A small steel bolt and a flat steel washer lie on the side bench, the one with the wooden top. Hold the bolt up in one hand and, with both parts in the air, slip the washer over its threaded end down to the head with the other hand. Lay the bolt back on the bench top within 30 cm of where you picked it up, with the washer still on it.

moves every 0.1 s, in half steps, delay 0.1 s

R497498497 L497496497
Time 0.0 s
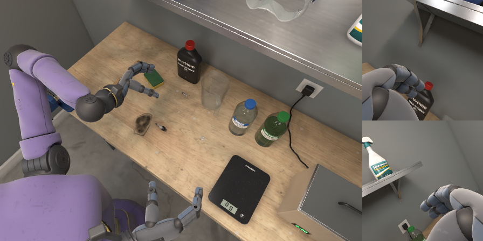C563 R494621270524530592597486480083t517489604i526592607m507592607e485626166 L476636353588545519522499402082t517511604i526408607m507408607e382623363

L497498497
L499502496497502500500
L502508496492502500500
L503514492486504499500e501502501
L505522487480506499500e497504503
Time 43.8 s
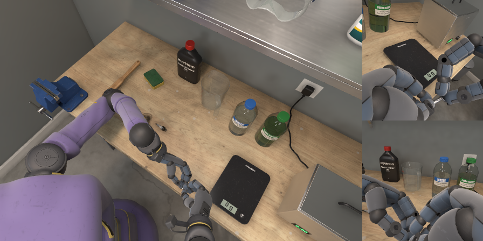C563 R501673278456581539565499576000t518532606i526546607m507546607e494661172 L494679284504558418416457466000t528453600i526438609m507438609e431680364

R494498500488500490500
R493498501489500491500
R494500503492500494500
R493502504
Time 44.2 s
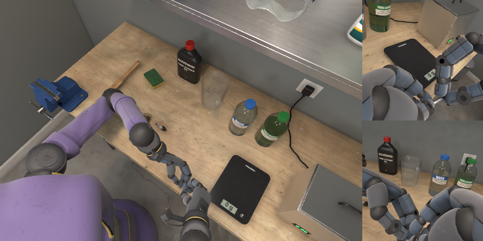C563 R501673279462587532565501576000t518532606i526546606m507546607e494657175 L494679284504558418416457466000t527453600i526438609m507438609e431680364

R493504504499500499500
R493504504
R494502503
hold
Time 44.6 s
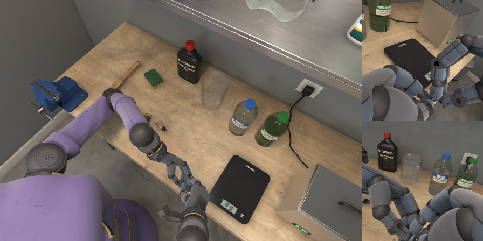C563 R500674280463588531565501576000t518532606i526546606m507546607e494657176 L494679284504558418416457466000t527453600i526438609m507438609e431680364

hold
hold
Rt500508498i500496498m500498499
R499496496t499501499i500502499m500504500
Rt499493500i500509500m500510500
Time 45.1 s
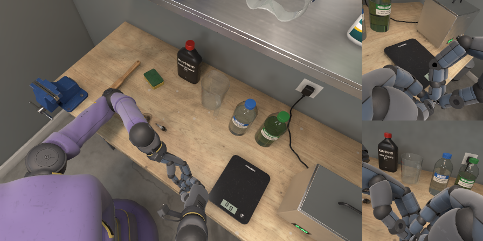C563 R500674280463588531565501576000t518532606i526547606m507547607e494657176 L494679284504558418416457466000t527453600i526438609m507438609e431680364

Rt499490500i500512500m500511500
R500494494t499488500i500509500m500509500
R505488490t500494500
R512476478
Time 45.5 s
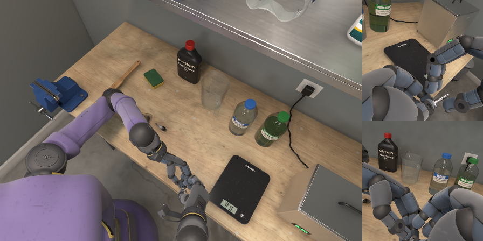C563 R500673279463588531565501576019t517523605i526558606m507558606e494656175 L494679284504558418416457466000t527453600i526438609m507438609e431680364

R518466470
R520464468
R517470474
R509482483
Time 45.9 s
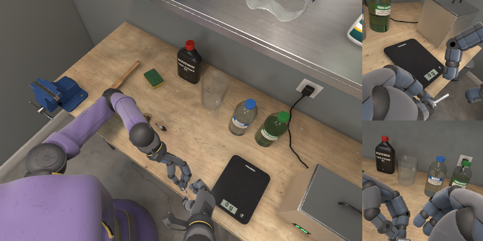C563 R505667274463588531565501576021t517522605i526558606m507558606e494654172 L494679284504558418416457466000t527453600i526438609m507438609e431680364

hold
hold
hold
L501506516506498497500
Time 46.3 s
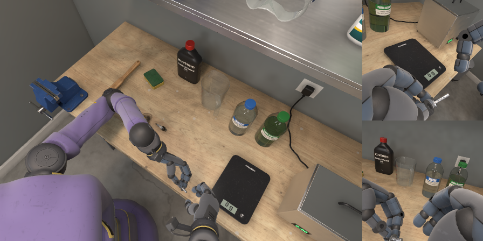C563 R506666273463588531565501576021t517522605i526558606m507558606e494654171 L494679284504558418416457466000t527453600i526438609m507438609e431680364

L504516534510494493500
L508526558516488491500
L511532580523484487500
L512534587526484484500
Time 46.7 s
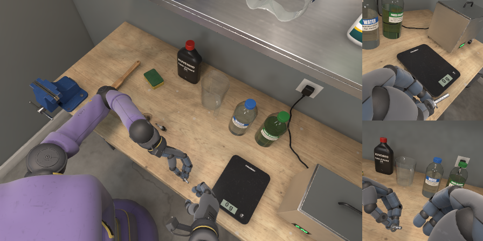C563 R506666273463588531565501576021t517522605i526558606m507558606e494654171 L496685297515567427417468454000t527453600i526438609m507438609e422679369

L512534584528484483500
L512534581528482483500
L512532581528482483500
L513532578526482484500
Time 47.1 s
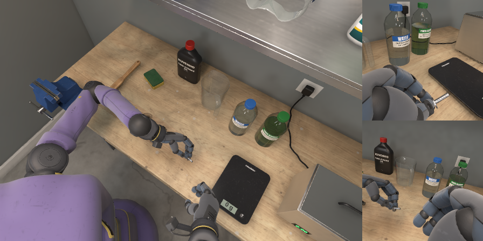C563 R506666273463588531565501576021t517522605i526558606m507558606e494654171 L499693316532577445421489439000t527453600i526438609m507438609e409678373

L510532575526482484500
L510532573528482483500
L510534570528482483500
L512534566528482483500
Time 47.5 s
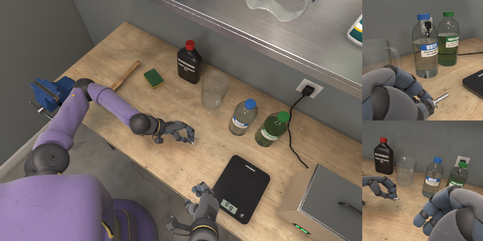C563 R505666273463588531565501576021t517522605i526558606m507558606e494654171 L502701334548581466430512430000t527453600i526438609m507438609e402677374

L510536561528482483500
L509538557526482484500
L508540550526482484500
L504538534523486487500e507524493
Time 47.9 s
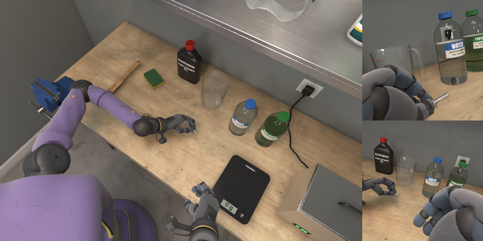C563 R506666273463588531565501576021t517522605i526558606m507558606e494654171 L505710347560579490443534426000t527453600i526438609m507438609e400680374

L502532517520490489500e512526492
L500522506523494501500e517524492
L499518499524496514500
L500512497525498518500
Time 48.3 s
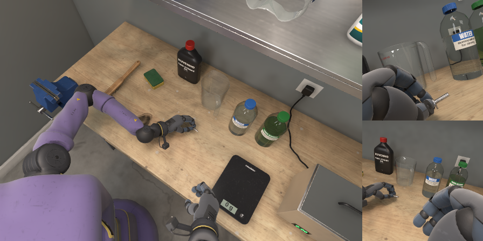C563 R506666273463588531565501576021t517522605i526558606m507558606e494654171 L506717350560580506446546430000t527453600i526438609m507438609e402684372

R497496497 L500512497522500518500
L500508497518500513500
L499504496511500509500
L497500497
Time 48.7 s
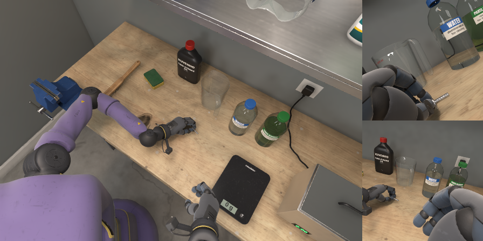C563 R506666273463588531565501576021t517522605i526558606m507558606e494654171 L505720350551584517441549436000t527453600i526438609m507438609e406687371

L499498499501500501500
hold
hold
hold
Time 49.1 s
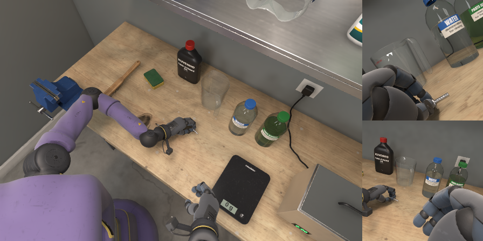C563 R506666273463588531565501576021t517522605i526558606m507558606e494654171 L505720350550585517440548436000t527453600i526438609m507438609e406687371

hold
L499494496
hold
hold
hold
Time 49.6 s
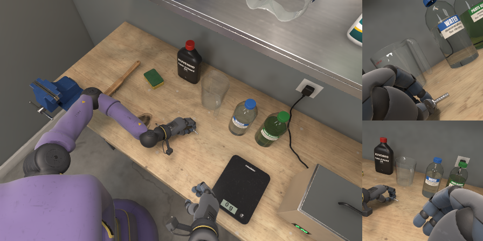C563 R506666273463588531565501576021t517522605i526558606m507558606e494654171 L506720350550585517440548436000t527453600i526438609m507438609e406687371

L499498499
L499500499
L497502497
L497504497
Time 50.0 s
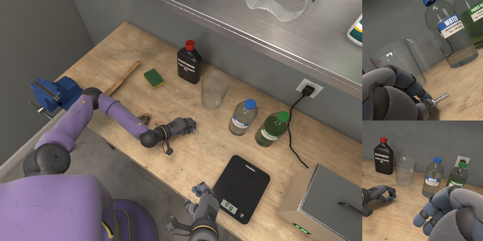C563 R506666273463588531565501576021t517522605i526558606m507558606e494654171 L506720350550585517440548436000t527453600i526438609m507438609e406687371

L499504499
L499502499
L497502497
L497504497
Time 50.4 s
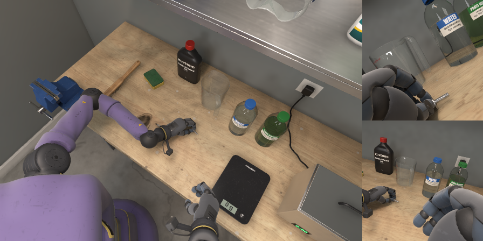C563 R506666273463588531565501576021t517522605i526558606m507558606e494654171 L506722350550585517440548436000t527453600i526438609m507438609e406688371

L499504499
L499502499
L499504499
L499496499t499498498
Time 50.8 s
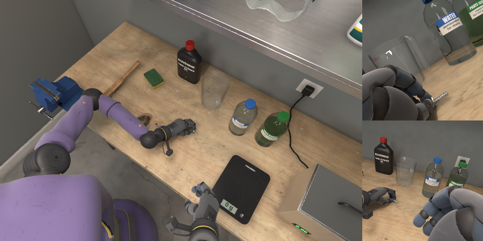C563 R505666273463588531565501576021t517522605i526558606m507558606e494654171 L506722350551584517441549436000t527453600i526438609m507438609e406688370

hold
Lt500497497
Lt501494495
Lt501491494
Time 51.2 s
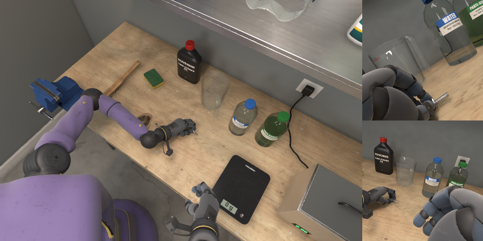C563 R506666273463588531565501576021t517522605i526558606m507558606e494654171 L506722350550585517440549436000t527456600i526440609m507440609e406688370

Li500507499m500507499
Lt501495498i500492500m500492500
Lt501493498
Lt501493498
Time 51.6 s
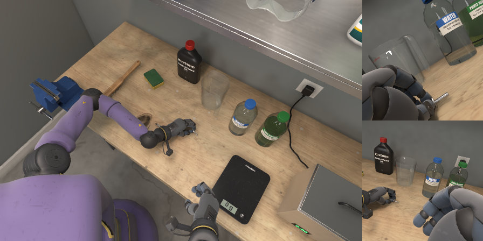C563 R506666273463588531565501576021t517522605i526558606m507558606e494654171 L506722350550585517440548436002t528452598i526434609m507434609e406688370

Lt500494498i500493499m500493499
Lt500500501i500493499m500493499
Lt499507503m500495499
Lt498508504i500501500m500501500
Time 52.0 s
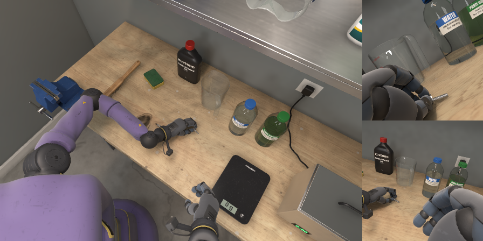C563 R505666273463588531565501576021t517522605i526558606m507558606e494654171 L506722350550585517440548436008t528450599i526426608m507426608e406688370

Li500504499m500504499
hold
Lt500501500
hold
hold
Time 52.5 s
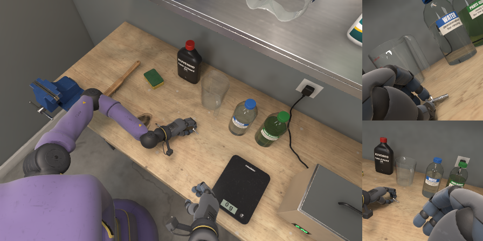C563 R506666273463588531565501576021t517522605i526558606m507558606e494654171 L506722350550585517440548436010t526456601i526430607m507430607e406688370

L499482499t491527505i500504500m500504500
L499468499501502501500t490529505
L500460500504512504500
L503460500505524509500t495515500
